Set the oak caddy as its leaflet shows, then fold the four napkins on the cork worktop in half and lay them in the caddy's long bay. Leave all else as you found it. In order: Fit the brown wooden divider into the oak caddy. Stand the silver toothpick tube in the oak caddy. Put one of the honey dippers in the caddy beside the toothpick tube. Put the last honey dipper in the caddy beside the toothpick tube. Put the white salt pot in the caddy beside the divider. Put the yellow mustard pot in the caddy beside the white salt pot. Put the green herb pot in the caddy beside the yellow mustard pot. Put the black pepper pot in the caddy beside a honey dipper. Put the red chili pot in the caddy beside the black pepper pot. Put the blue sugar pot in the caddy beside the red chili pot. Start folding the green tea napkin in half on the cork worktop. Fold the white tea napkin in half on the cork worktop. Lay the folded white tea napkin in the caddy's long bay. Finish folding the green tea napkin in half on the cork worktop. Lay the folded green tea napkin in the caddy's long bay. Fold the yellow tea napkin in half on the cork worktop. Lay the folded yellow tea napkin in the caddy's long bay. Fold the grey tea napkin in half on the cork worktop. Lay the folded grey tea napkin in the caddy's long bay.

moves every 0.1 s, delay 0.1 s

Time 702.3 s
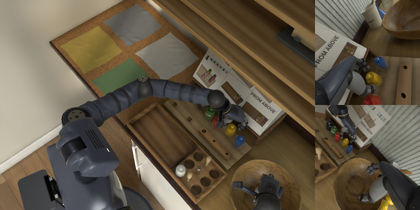C560 R593781320500600500556500583069t515505624i524589625m506589626r490540566l479539559e546762234 L585811400500600500400500509050t515485624i523419625m506421625r490460566l478460559e486776430

L501508502m499497501
hold
L501503503i499500500m499496501
hold
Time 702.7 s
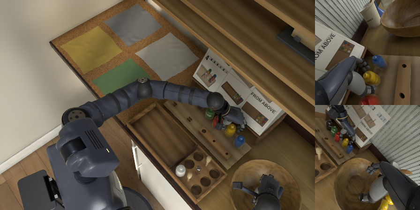C560 R593781320500600500556500583069t515505624i524589625m506589626r490540566l479539559e546762234 L585814400501600500400501509052t515487624i524420625m507421625r490460566l478460559e486778430

hold
L501503503500499501500m498497500
L501503503501499500500m498496500
L501503503502499499500
L501502503502499498500
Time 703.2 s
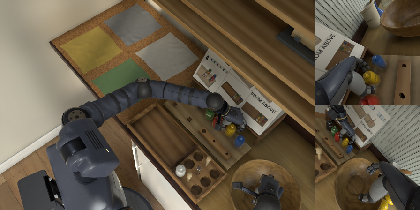C560 R593781320500600500556500583069t515505624i524589625m506589626r490540566l479539559e546762234 L585814400503600502400503509052t515487624i523420625m507420625r490460566l478460559e485778430

L501502502502499498500
L500501502503499497500
L500501502503499497500m498496500
L500500502502499497500
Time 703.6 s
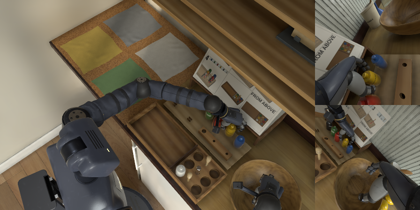C560 R593781320500600500556500583069t515505624i524589625m506589626r490540566l479539559e546762234 L585815400507600506401507509052t515487624i523420625m506419625r490460566l478460559e484779432

L500499502502499498500
L501499502
Lm499498500
hold
hold
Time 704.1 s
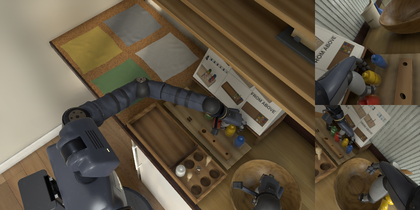C560 R593781320500600500556500583069t515505624i524589625m506589626r490540566l479539559e546762234 L585815400509599508401508509053t515487624i523420625m506419625r490460566l478460559e484780432

Lm500498500
L500499501
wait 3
Lt500495500i500505500m500504500
Lm500505500
Lt500495500i500505500m500505500
Lt500496500i500504500m500505500
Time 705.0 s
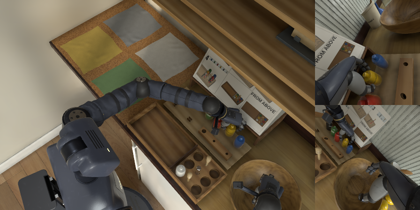C560 R594781320500600500556500583069t515505624i524589625m506589626r490540566l479539559e546762234 L585815401509599508401508508044t515483624i523425625m506423625r490460566l478460559e484780432

Lt500496500i500504500m500505500
Lt500496500i500504500m500505500
Lt500496500i500504500m500505500
Li500501500m500501500
Lt500490498i500504499m500503498r500500498l500500499
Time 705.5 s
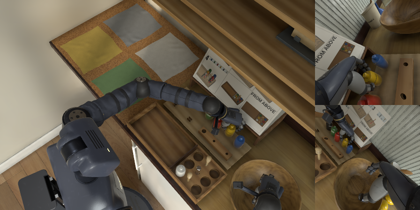C560 R594781320500600500556500583069t515505624i524589625m506589626r490540566l479539559e546762234 L585814401509599508401508508037t515480625i524428625m506428626r490460566l478460559e484780432

Lt501483496i499507498m500506497r500500497l501500497
Lt501483496m500508497
Lt501483496i499509498m500509498r500500497
Lr500500497l500500498
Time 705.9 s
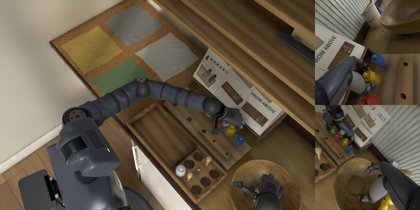C560 R594781320500600500556500583069t515505624i524589625m506589626r490540566l479539559e546762234 L585815401509599508401508508035t515478624i524428625m506428625r490460563l479460557e484780432

Lm500509498l500500498
Lr500500497l500500498
L500499500l500499498
L500497500r500499497l500499498
L500493499
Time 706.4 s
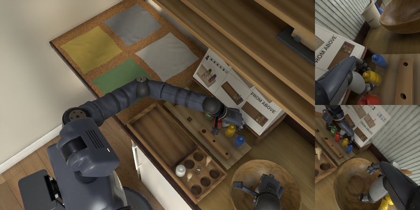C560 R594781320500600500556500583069t515505624i524589625m506589626r490540566l479539559e546762234 L585815401509599508401508508035t515478624i524428625m506428625r490460559l479460553e484779432

L499488499t502483496r500499498l500499498
L499483499
L498479499e501487503
L496475497r499499499
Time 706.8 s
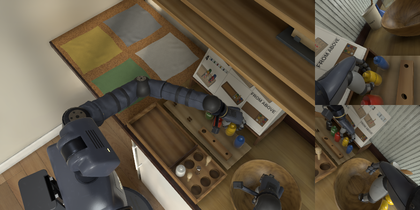C560 R594782320500600500556500583069t515505624i524589625m506589626r490540566l479539559e546762234 L585809400509599508401508508035t516478624i524428625m506428625r490459557l478459551e484776432

L494472496
L489474492
L483478487
L475485482
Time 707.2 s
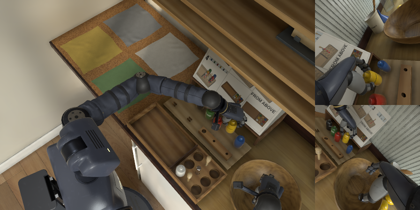C560 R594782320500600500556500583069t515505624i524589625m506589626r490540566l479539559e546762234 L581798397509599508401508508035t516478624i524428625m506428625r490458556l478458551e484771434

L468492478500499500500
L464497474
L462499472500499500500e492502507
L461500471500499500500e495501504
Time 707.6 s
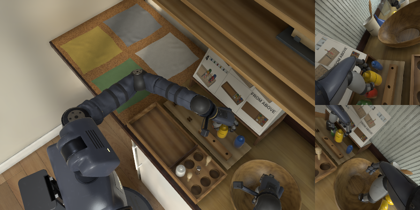C560 R594781320500600500556500583069t515505624i524589625m506589626r490540566l479539559e546762234 L569795389510599508401509507035t516478624i524428625m506428625r490458556l478458551e481772437

L461500471500499501500e497500503
L462500470500499501500
L463500469500499501500
L465501468
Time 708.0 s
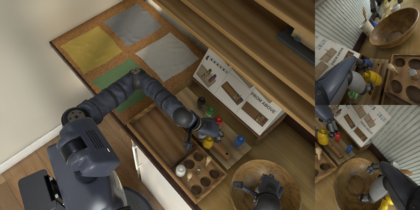C560 R594782320500600500556500583069t515505624i524589625m506589626r490540566l479539559e546762234 L551795375510599508401509506035t516478624i524428625m506428625r490458556l478458551e480773438

L468502469
L474505474
L480509480
L487513487
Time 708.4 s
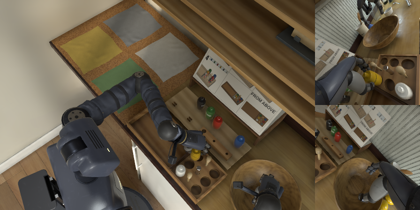C560 R594781320500600500556500583069t515505624i524589625m506589626r490540566l479539559e546762234 L538797363510599508401509505035t516478624i524428625m506428625r490458556l478458551e484775433

L494517494
L498518499e497507500
L500516500e496506502
L500513500
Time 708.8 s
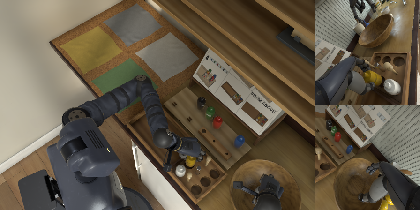C560 R594781320500600500556500583069t515505624i524589625m506589626r490540566l479539559e546762234 L536803360509599508401509505035t516478624i524428625m506428625r490458556l478458551e483778433

L500509501
L500505500
L500501500
hold
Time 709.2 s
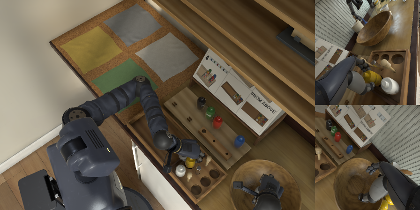C560 R594782320500600500556500583069t515505624i524589625m506589626r490540566l479539559e546762234 L536807360509599508401508505035t516478624i524428625m506428625r490458556l478458551e482780433

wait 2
L500500500
L499501500
L499503500
L499504500
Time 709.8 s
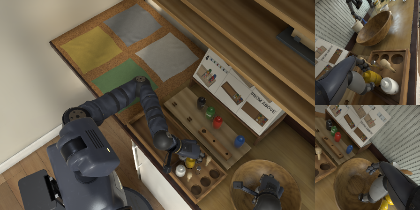C560 R594782320500600500556500583069t515505624i524589625m506589626r490540566l479539559e546762234 L536808360509599508401509505035t516478624i524428625m506428625r490458556l478458551e482780433

L500504500
L500504500
L499503500
L499502500
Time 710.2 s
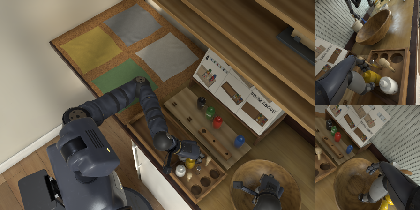C560 R594782320500600500556500583069t515505624i524589625m506589626r490540566l479539559e546762234 L536810360509599508401508505035t516478624i524428625m506428625r490458556l478458551e482781433

hold
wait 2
L500501500
L500502500
L500503500
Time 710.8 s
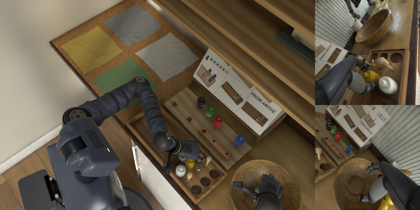C560 R594782320500600500556500583069t515505624i524589625m506589626r490540566l479539559e546762234 L536810360509599508401508505035t516478624i524428625m506428625r490458556l478458551e481782433

L500504500
L500506500
L499507500
L499506500
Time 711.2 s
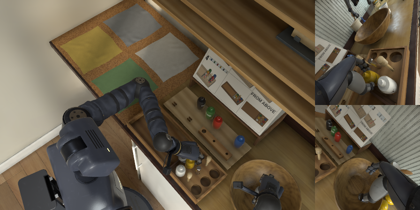C560 R594782320500600500556500583069t515505624i524589625m506589626r490540566l479539559e546762234 L536813360509599508400508505035t516478624i524428625m506428625r490458556l478458551e481783433

L500505500
L500504500
hold
hold
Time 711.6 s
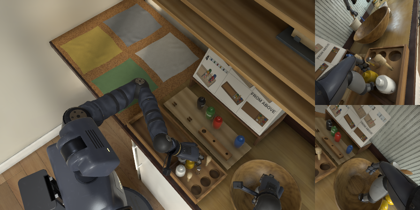C560 R593781320500600500556500583069t515505624i524589625m506589626r490540566l479539559e546762234 L536814360509599508401509505035t516478624i524428625m506428625r490458556l478458551e480784433

L500502500
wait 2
L499501500
Lt500492499i499505500m500505499
Lt500501500i500501500m500501500
Lt500502500i500499500m500499500
Lt500502500i500497500m500497500
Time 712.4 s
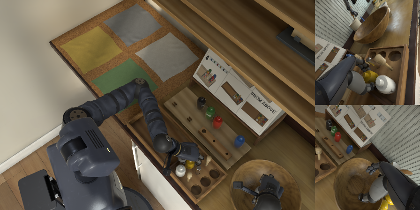C560 R594782320500600500556500583069t515505624i524589625m506589626r490540566l479539559e546762234 L536814360509599508401509505037t516480624i524428625m506427625r490458556l478458551e480784433

Lt500502500i500496500m500497500
L500500500
L500499500t500502500i500499500r500501502l500501501
Lm500499500l500501504
Lt500503500i500498500m500497500r500501506l500501503
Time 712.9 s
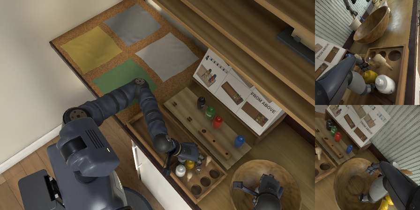C560 R594781320500600500556500583069t515505624i524589625m506589626r490540566l479539559e546762234 L536814360509599508401508505043t515482624i524424625m506424625r490459558l478459553e480784433

Lr500501504l501501505
Ll501501504
Lr500500502l501501504
Lr500500502
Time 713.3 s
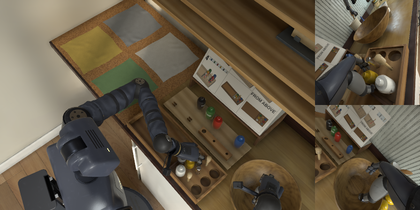C560 R594781320500600500556500583069t515505624i524589625m506589626r490540566l479539559e546762234 L536814360509599508401509505048t515484624i524422625m506421625r490460562l479461558e480784433

L500499500r500500502
L500497500r500500502l500500501
L500493500r500500502
L500489500
L500484500
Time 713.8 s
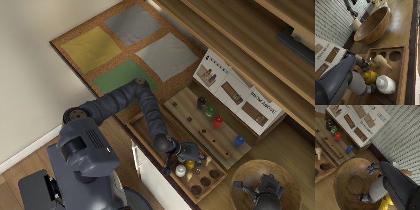C560 R594781320500600500556500583069t515505624i524589625m506589626r490540566l479539559e546762234 L536812360509599508400508505048t515485624i524422625m506421625r490460565l478461560e481783433

L500480500
L499477500e506484500
L499475500
L500475500
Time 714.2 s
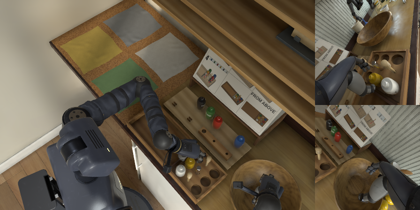C560 R594782320500600500556500583069t515505624i524589625m506589626r490540566l479539559e546762234 L536805360509599508401509505048t515485624i524422625m506421625r490460566l478461560e483779433

L500479500
L500485500
L500492500
L500497500
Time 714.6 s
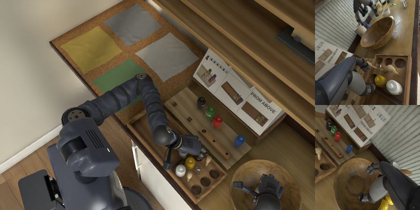C560 R594781320500600500556500583069t515505624i524589625m506589626r490540566l479539559e546762234 L536796360509599508401509505048t515485624i524422625m506421625r490460566l478461560e485774433

hold
hold
L502500505500498500500
L505500512499496500500t500501500i500499500
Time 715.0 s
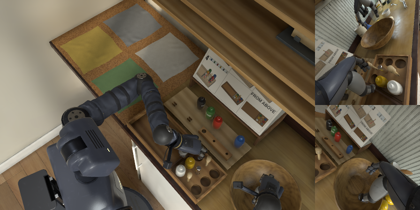C560 R594781320500600500556500583069t515505624i524589625m506589626r490540566l479539559e546762234 L536795360509599508400508505048t515485624i524422625m506421625r490460566l478461560e485773432

L509500522499493501500
L512500531499490501500i500499500m500499500
L515499539498488501500
L517499544498486502500t500502500i500498500m500498500
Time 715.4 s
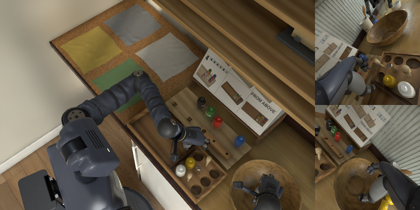C560 R594781320500600500556500583069t515505624i524589625m506589626r490540566l479539559e546762234 L541795373506600507401507491049t515485624i524421625m506421625r490460566l478461560e480774438

L518499546498485502500m500499500
L518500546498485501500m500499500e487497511
L518500546498485501500e488496510
L518499546498485501500t500501500i500499500m500499500e491494508
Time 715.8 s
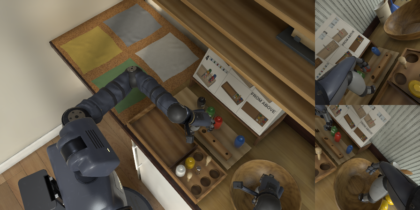C560 R594781320500600500556500583069t515505624i524589625m506589626r490540566l479539559e546762234 L549795393502600505405504469053t515487624i524419625m506419625r490460566l478461560e474773442

L518499546498485501500
L518500545498485501500t500501500i500499500m500499500
L517501541498487500500
L516504536498489500500
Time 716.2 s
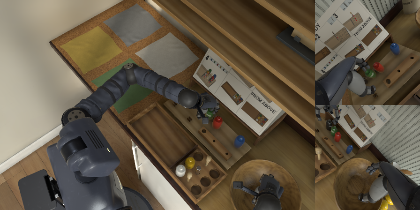C560 R594781320500600500556500583069t515505624i524589625m506589626r490540566l479539559e546762234 L555795410500600501413501451054t515488624i524419625m506419625r490460566l478461560e472771444

L514509528499492500500
L513513520500495499500
L511515513
L508515508
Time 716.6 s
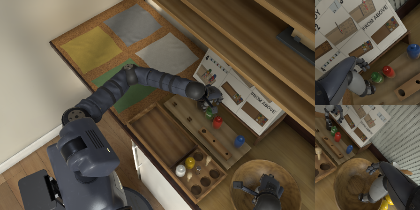C560 R594781320500600500556500583069t515505624i524589625m506589626r490540566l479539559e546762234 L562800422500600500418500442054t515488624i524418625m506418625r490460566l478461560e472773444

L505511505
L503507502500500500500
L502503501
hold
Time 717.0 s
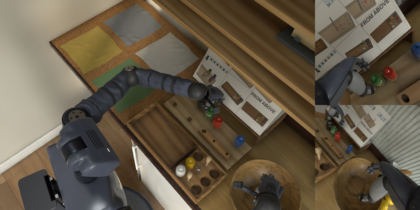C560 R594781320500600500556500583069t515505624i524589625m506589626r490540566l479539559e546762234 L564804423500600500418500442054t515488624i524418625m506418625r490460566l478461560e472775443

hold
hold
L499502500
L499504500
L499508499
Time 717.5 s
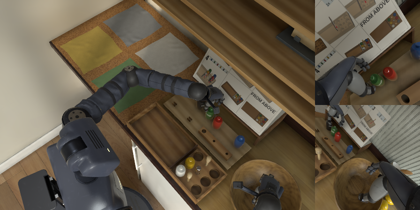C560 R594781320500600500556500583069t515505624i524589625m506589626r490540566l479539559e546762234 L564804423500600500418500442054t515488624i524418625m506418625r490460566l478461560e472775443

L500511499
L500515500
L500516500
L499515500
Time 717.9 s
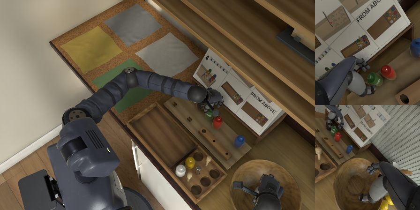C560 R594781320500600500556500583069t515505624i524589625m506589626r490540566l479539559e546762234 L564809423500600500418500442054t515488624i524418625m506419625r490460566l478461560e471777443

L499516500t500499500i500501500m500499500
L501513502e499502500
L501509502
Lm500495501
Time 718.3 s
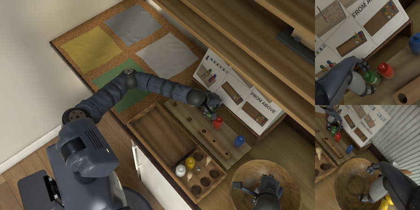C560 R593781320500600500556500583069t515505624i524589625m506589626r490540566l479539559e546762234 L563813422501600501418501442051t515487624i524419625m506423625r490460566l478461560e470780443

Lm500494501
Lm500493501
hold
Lm500493501
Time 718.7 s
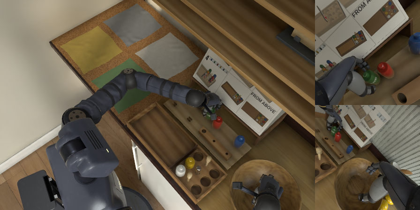C560 R593781320500600500556500583069t515505624i524589625m506589626r490540566l479539559e546762234 L563814422502600501418502442051t515487624i524419625m506422625r490460566l478461560e470780443

L502504503499502502500m500492500
L502504503499504502500
L502503503499506501500m500492500
L502502502499510501500m501492500
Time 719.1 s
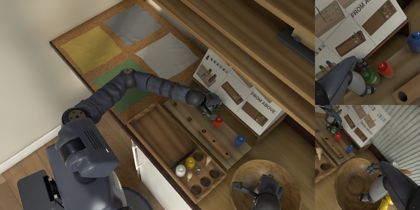C560 R593781320500600500556500583069t515505624i524589625m506589626r490540566l479539559e546762234 L563814422501600501416502445052t515487624i524419625m506421625r490460566l478461560e470780444

L502501501499513501500m501492500
L502500501499515501500
L502500501499515501500
L502500501500515501500
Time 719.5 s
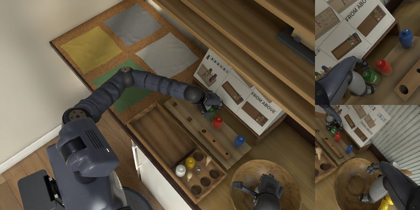C560 R593781320500600500556500583069t515505624i524589625m506589626r490540566l479539559e546762234 L563814422501600500407501464054t515487624i524419625m506418625r490460566l478461560e466780446

L502500501500515501500
L502500502499515500500m500496501
L502500502499515500500m500497501
L501501501500515500500
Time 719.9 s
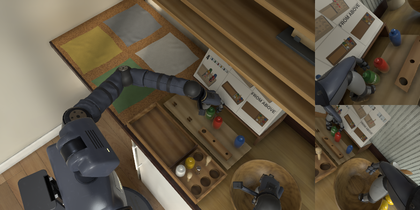C560 R593781320500600500556500583069t515505624i524589625m506589626r490540566l479539559e546762234 L563814423501600500401501483055t515487624i524419625m507416626r490460566l478461560e465780447

L501501501500514500500m500499500
L501500501500512500500m500503500
L500499500500508500500m500505499
L500500500500505500500
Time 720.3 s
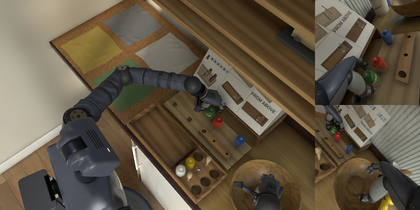C560 R594781320500600500556500583069t515505624i524589625m506589626r490540566l479539559e546762234 L564815423500600500400500503054t515487624i524419625m507417626r490460566l478461560e463779448

hold
L500500500
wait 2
Lt500495500i500505500m500505500
hold
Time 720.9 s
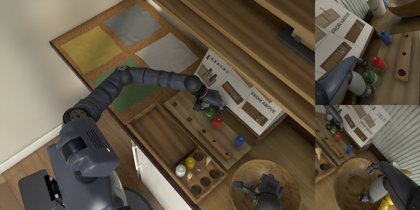C560 R594781320500600500556500583069t515505624i524589625m506589626r490540566l479539559e546762234 L564815423500600500400500505053t515487624i524419625m507419625r490460566l478461560e463780448

Li500505500m500505500
Lt500496500i500505500m500505500
Lt500496500i500505500m500505500
Li500505500m500505500
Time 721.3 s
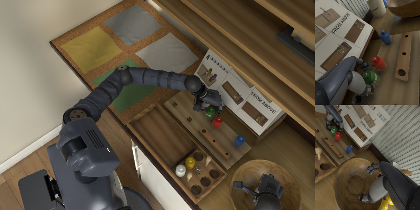C560 R594781320500600500556500583069t515505624i524589625m506589626r490540566l479539559e546762234 L564815423500600500400500505040t515481624i524426625m507426625r490460566l478461560e463780448

Lt499500500i500505500m499500500
Lt500496499i499502499m500501499
Lt501488498i499503499m500504499r500499498l501500498
Lt501484497i499505499m500507498r500500497
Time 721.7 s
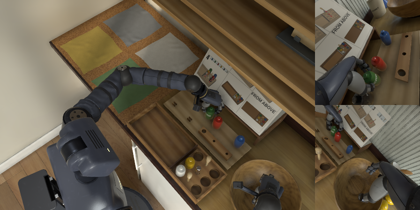C560 R594781320500600500556500583069t515505624i524589625m506589626r490540566l479539559e546762234 L564815423500600500400500505038t515481625i524429626m506427625r490460566l478461560e463780448

Lt501488498m500505499r500500497l501500497
Li499507499m500506499r500500497
Lr500500497l501500497
Lt501488498r500500497
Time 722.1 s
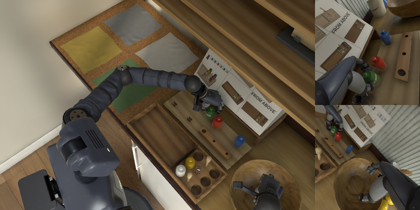C560 R594781320500600500556500583069t515505624i524589625m506589626r490540566l479539559e546762234 L563815423500600500400500505036t515479624i524429625m506428625r490460562l479461557e463780448

hold
L499499500r500499497l500500498
L499497500
L500493500e502493501
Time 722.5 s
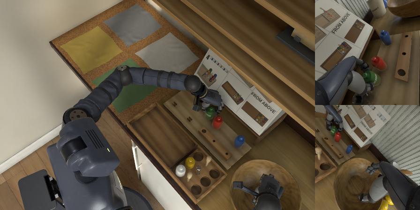C560 R594782320500600500556500583069t515505624i524589625m506589626r490540566l479539559e546762234 L563814423500600500400500505036t515479624i524429625m506428625r490459558l479461553e463779448

L500489500m500506498r500499498l500499498
L499485500
L498481498t501487498m500507498
L498476497t501485497i499507499r499498499l500499499
